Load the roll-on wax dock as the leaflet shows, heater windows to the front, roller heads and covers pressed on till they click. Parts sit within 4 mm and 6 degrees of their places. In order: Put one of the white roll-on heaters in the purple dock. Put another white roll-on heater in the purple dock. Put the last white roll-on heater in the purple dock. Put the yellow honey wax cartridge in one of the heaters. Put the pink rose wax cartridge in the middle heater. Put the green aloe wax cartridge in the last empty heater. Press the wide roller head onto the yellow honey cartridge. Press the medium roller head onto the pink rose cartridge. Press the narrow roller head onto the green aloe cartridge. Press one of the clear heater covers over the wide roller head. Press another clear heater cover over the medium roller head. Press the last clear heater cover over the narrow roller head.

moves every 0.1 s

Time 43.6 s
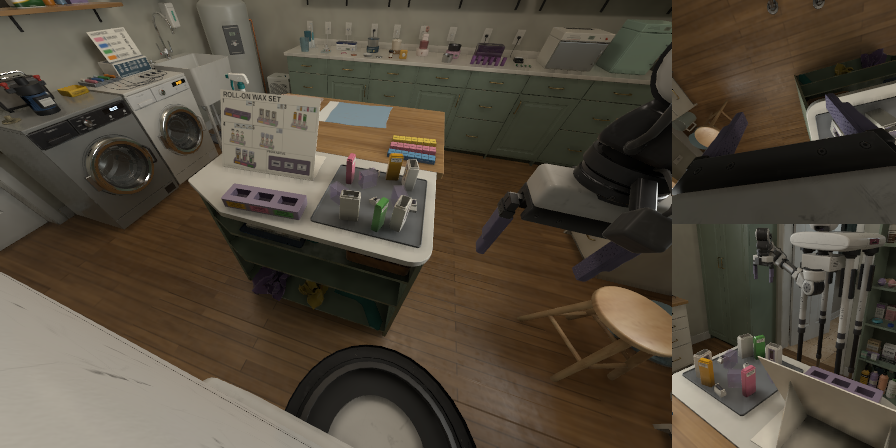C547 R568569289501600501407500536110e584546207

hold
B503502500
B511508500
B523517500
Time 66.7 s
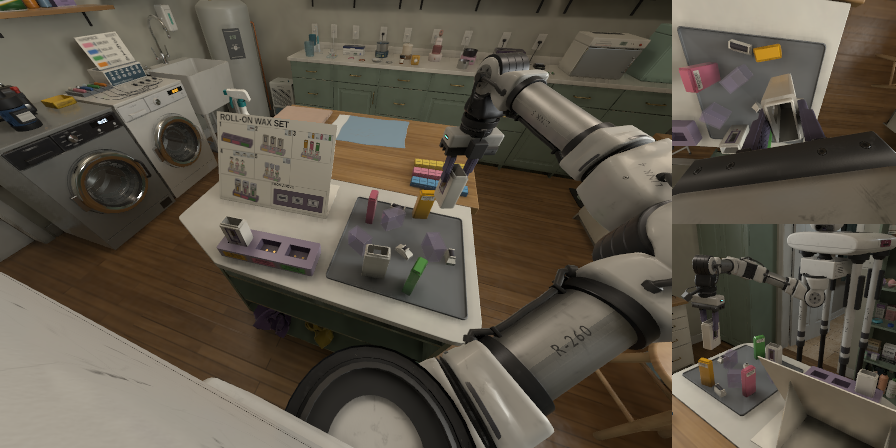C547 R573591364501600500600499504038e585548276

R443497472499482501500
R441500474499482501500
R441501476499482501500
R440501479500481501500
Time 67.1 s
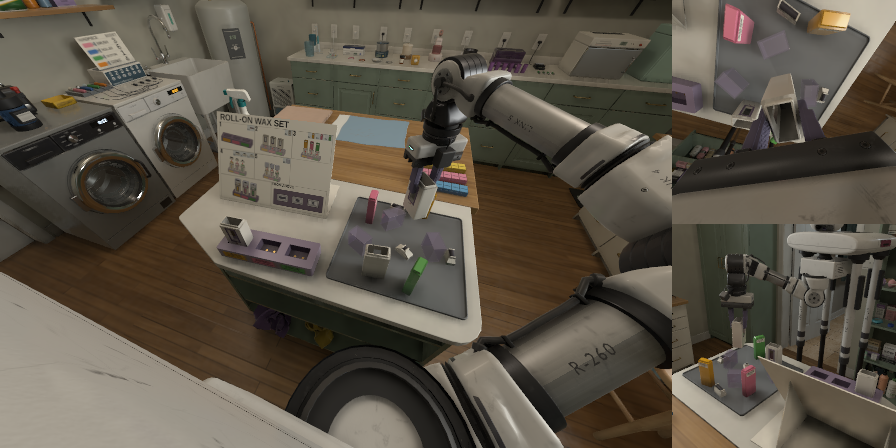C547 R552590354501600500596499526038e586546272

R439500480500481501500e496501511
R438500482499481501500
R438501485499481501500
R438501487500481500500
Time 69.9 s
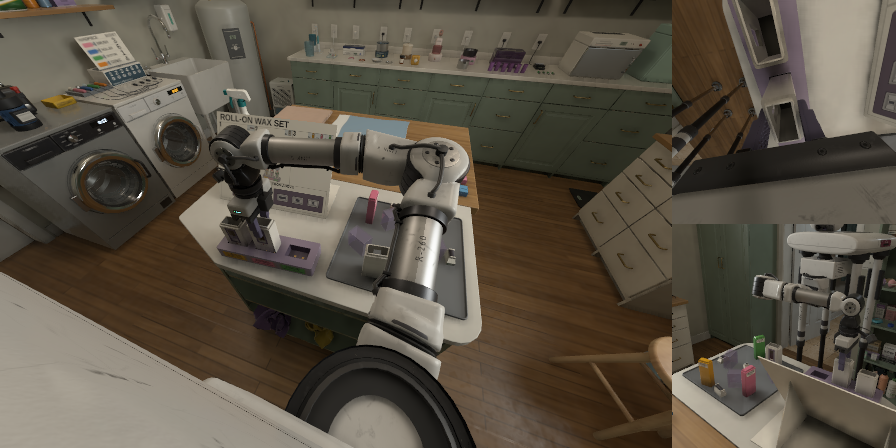C547 R452616343499600500524501597038e541557323

R500513500
R500512500
R500509500
R500506500
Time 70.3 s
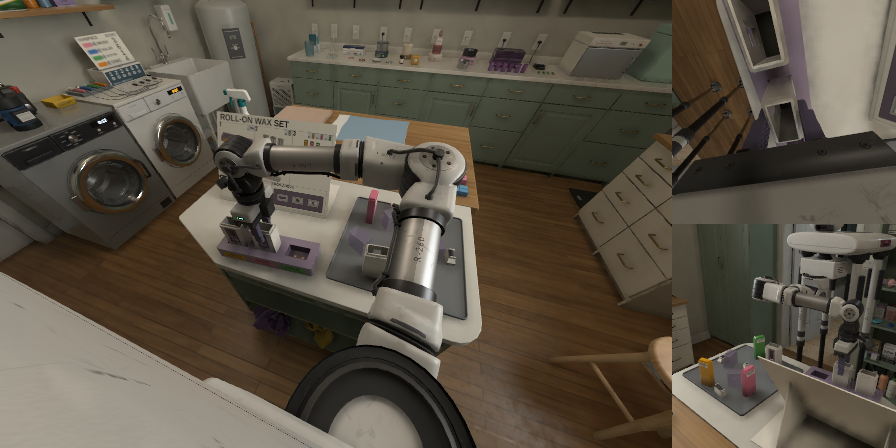C547 R452621343499600500524501597038e541559324

R500504500
hold
hold
R500501500500500500522
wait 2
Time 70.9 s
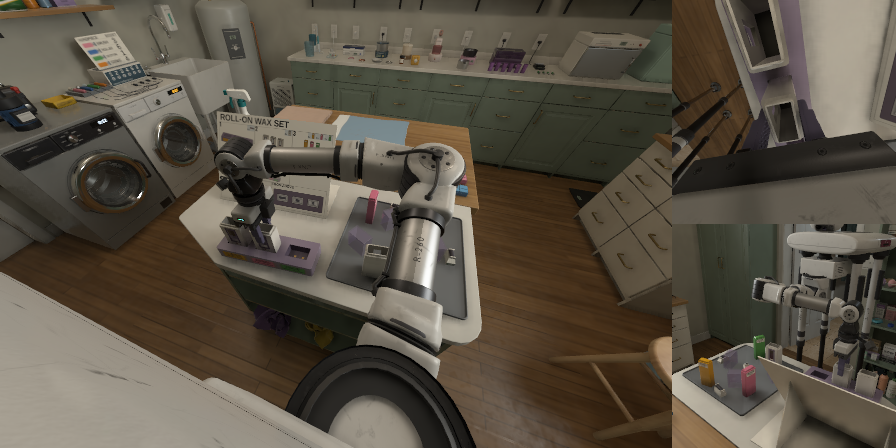C547 R452621343499600500524501597040e541559324

hold
hold
hold
R500497500
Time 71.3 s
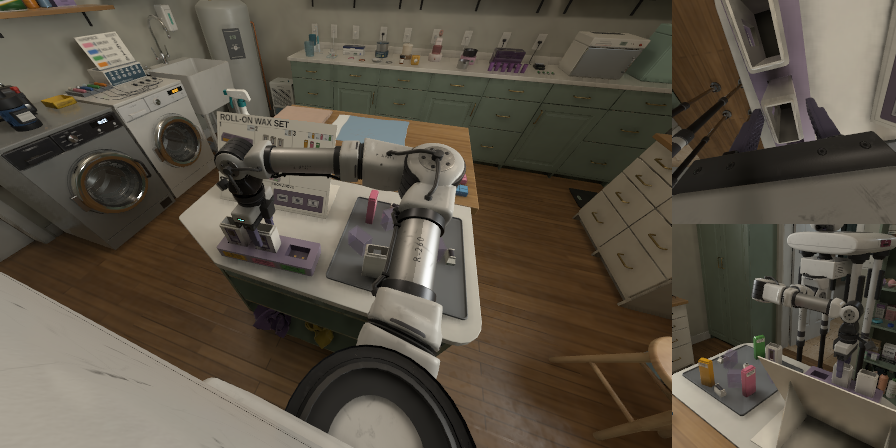C547 R452621343499600500524501597060e541559324

R500492500
R500484500
R500474500
R503472499500504499500
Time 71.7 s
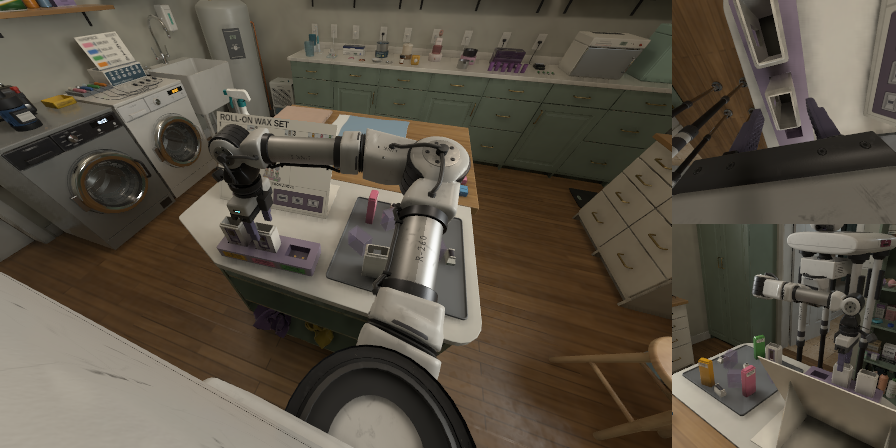C547 R452615343499600500524501597060e541556323

R509480498501510499500
R516490497501518500500
R523496496500527500500
R528499495500533500500
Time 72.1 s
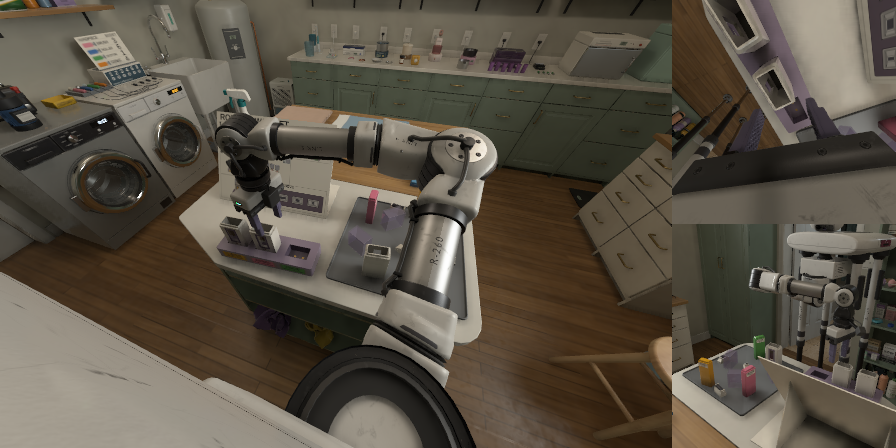C547 R460609342500600500553500585060e546551319

R529500494500535500500e526496484
R530500493500535500500e527509487
R530500493500535500500e527509486
R530500494500536500500
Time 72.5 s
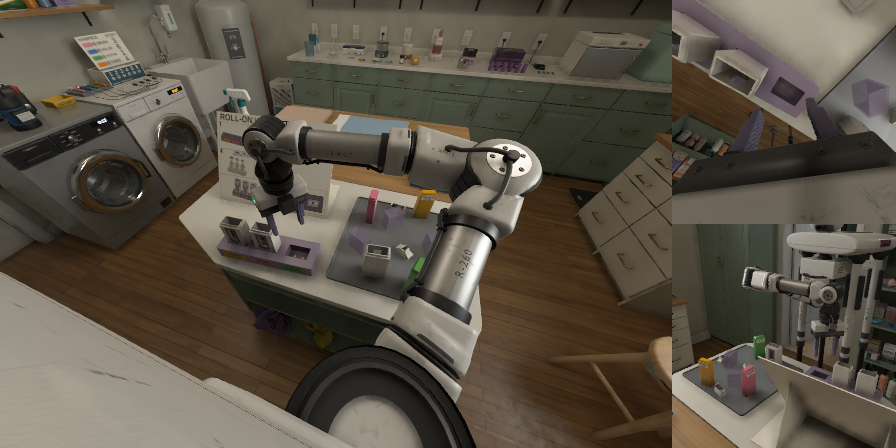C547 R472609339500600501588500547060e557552312

R530500494500536500500
R530500494500535500500e523493477
R530500494499535500500e524507481
R530500494499535500500e523508481
